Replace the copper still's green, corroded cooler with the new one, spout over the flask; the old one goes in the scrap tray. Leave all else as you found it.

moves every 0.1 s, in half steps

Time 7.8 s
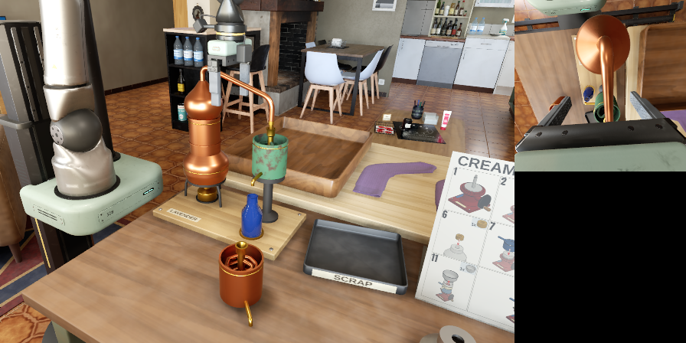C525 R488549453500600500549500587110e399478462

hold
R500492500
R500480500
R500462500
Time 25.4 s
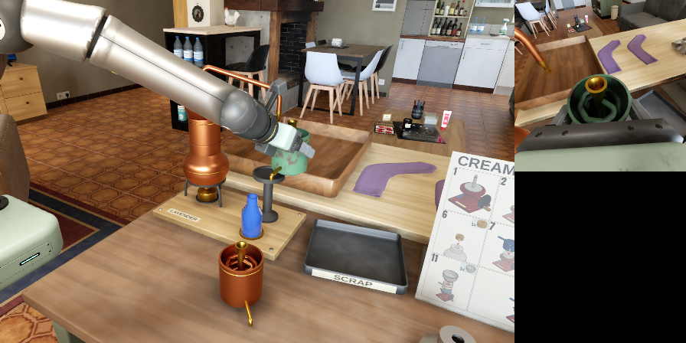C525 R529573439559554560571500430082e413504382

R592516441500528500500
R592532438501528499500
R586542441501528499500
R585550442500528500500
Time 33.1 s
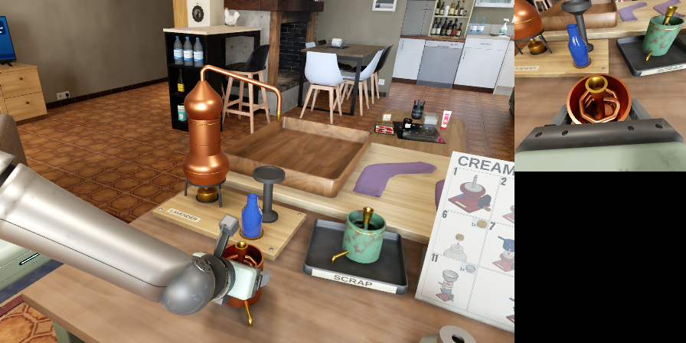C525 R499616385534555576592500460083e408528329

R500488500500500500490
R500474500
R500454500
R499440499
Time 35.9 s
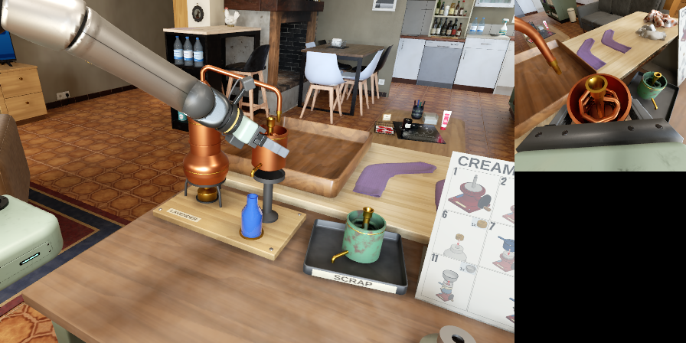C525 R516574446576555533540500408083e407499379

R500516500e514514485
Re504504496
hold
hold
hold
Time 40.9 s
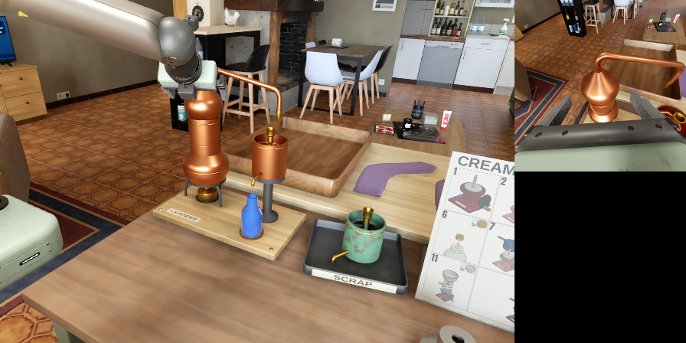C525 R469547453505557582600500494110e390491363

R502518527
R504530542
R504536554
R505538556
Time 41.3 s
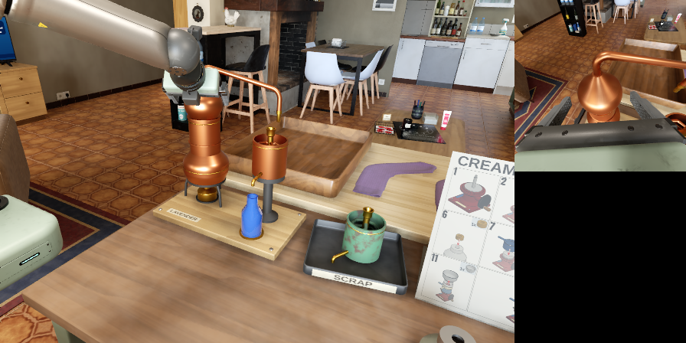C525 R470553462505557582600500494110e395493365

R503536549
R503528538
R501518528
R500508514
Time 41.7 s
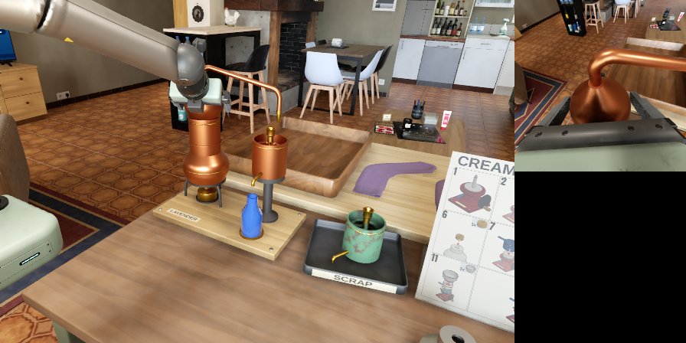C525 R470558470505557582600500494110e401496369

hold
hold
R500500500500500500460
R500500500500498500460
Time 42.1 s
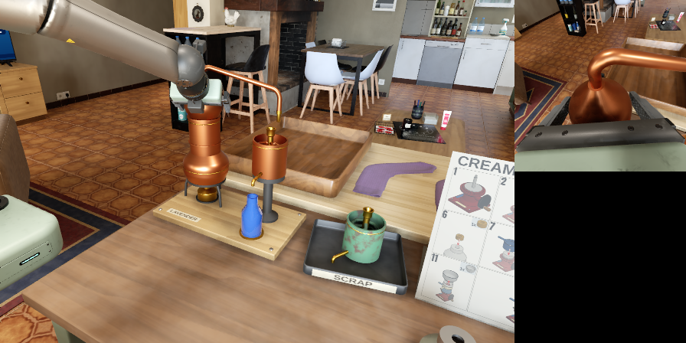C525 R470559471505557582600500494099e401496369

R500500500500498500460
R500500500500500500490
R500500500500500500490
R500492500500500500490
R500484500
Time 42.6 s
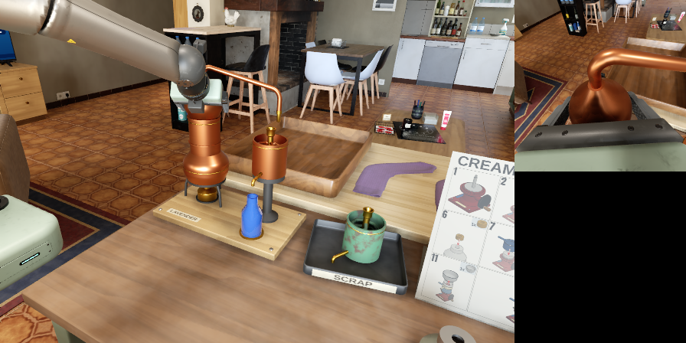C525 R470559471504557582600500495099e401496369

R500474500
R501470499
R501478499501500499500
R500490500
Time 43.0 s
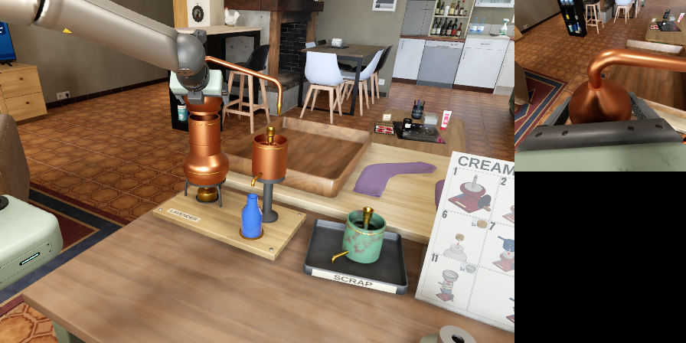C525 R470554471505557582600500494099e399495370

hold
hold
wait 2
R501498499500508500500
R503498500500516500500
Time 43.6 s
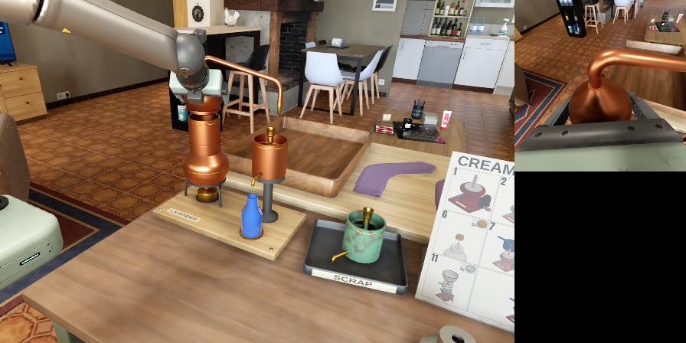C525 R471554471506557582600500492099e398494370

R503496500500524497500
R504498498500530497500e466480504
R506498497499532499500
R506498497500532500500
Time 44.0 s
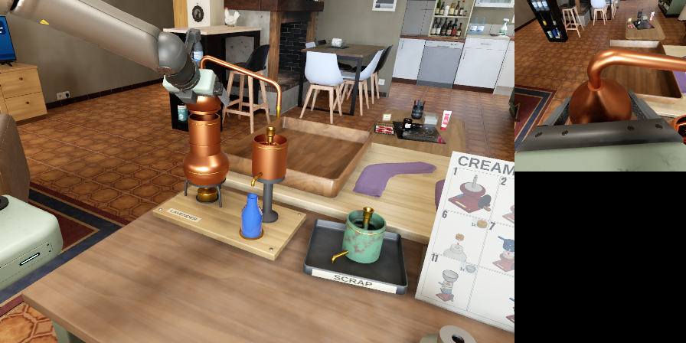C525 R472554471524557579596500471099e391490371

R504500498501532499500
R504502496500530497500
R504504496499524499500
R501504499500516500500
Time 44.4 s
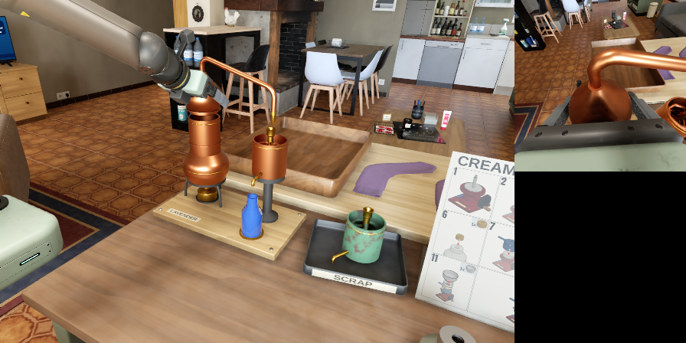C525 R473554471541557572587500451099e384486375

R501504499500508500500
hold
R500498500499500499500
hold
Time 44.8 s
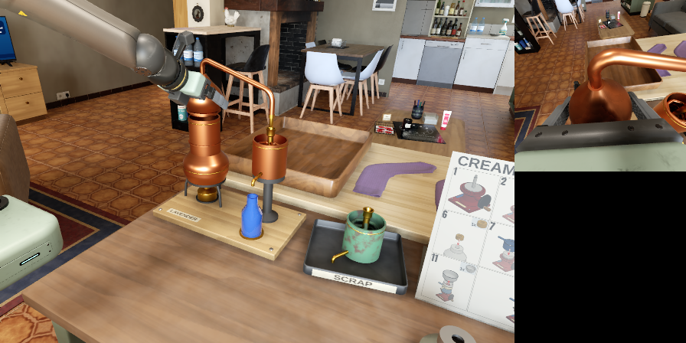C525 R473555470543557570585500447099e384485376

hold
R500502500
R500506500
R499508501
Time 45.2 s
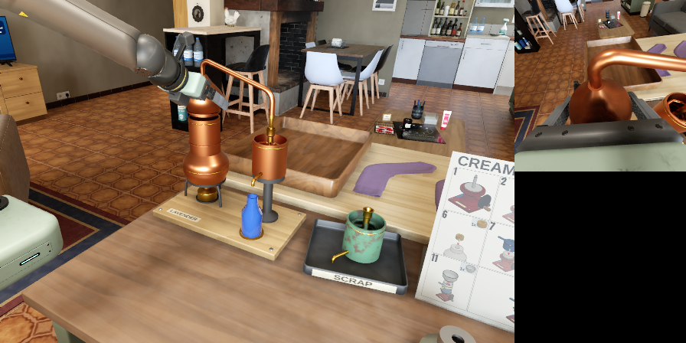C525 R473556471543557570585500448099e384486376

R499510499
R499510499
R500508500
R500506500
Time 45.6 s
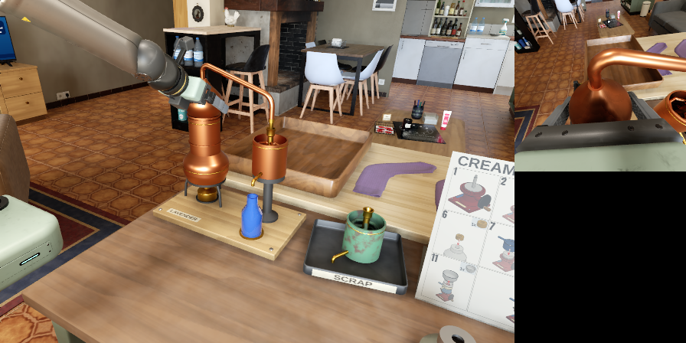C525 R473558471543557570585500448099e386486375

R500506500
hold
hold
hold
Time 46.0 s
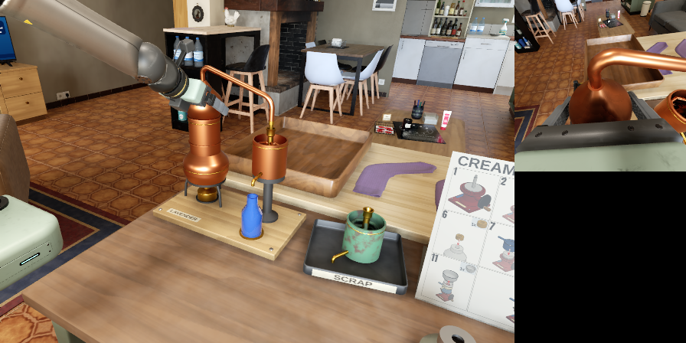C525 R473559471543557570585500448099e387487375

hold
R500500500500500500510
hold
hold
hold
